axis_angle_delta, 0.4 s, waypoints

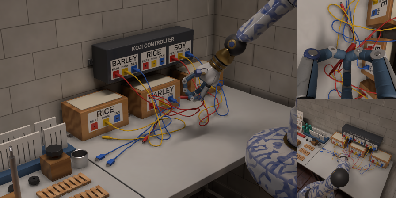R 514 57 951, 47 40 -79, 86 -40 31, 1, tips 0 -10 133, 4 3 130, -8 6 133. Base. Camera -500 1107 1548, 70 -60 -38, -65 -76 -1

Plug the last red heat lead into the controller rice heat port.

position: 10.2 -2.0 5.8; rotation: 0.02 -0.06 -1.00 28.8; gripper: 0.0; thumb: 0.0 1.1 -0.8; index: -1.0 -0.6 -0.7; middle: 1.4 -0.9 -1.2
base: 0.0 0.0 0.0
